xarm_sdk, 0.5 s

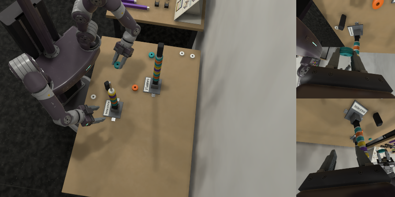R 415 -109 273, 26 65 -71, -93 37 -1, 60. L 287 174 252, 6 -69 -72, 100 10 -1, 36. Base. Camera 845 -329 1568, -21 32 -93, 78 63 4
right.set_servo_cartesian([415.1, -108.8, 273.2, -179.6, 44.7, -111.3])
right.set_gripper_position(539)
left.set_servo_cartesian([286.7, 174.0, 251.9, -178.8, 43.8, 96.3])
left.set_gripper_position(326)
base.move(0.0, 0.0, 0.0)

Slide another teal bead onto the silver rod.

right.set_servo_cartesian([414.9, -109.1, 273.4, -179.6, 44.8, -111.3])
left.set_servo_cartesian([327.0, 127.5, 357.5, -181.1, 44.8, 97.1])
left.set_gripper_position(250)
base.move(0.2, -0.2, 0.0)
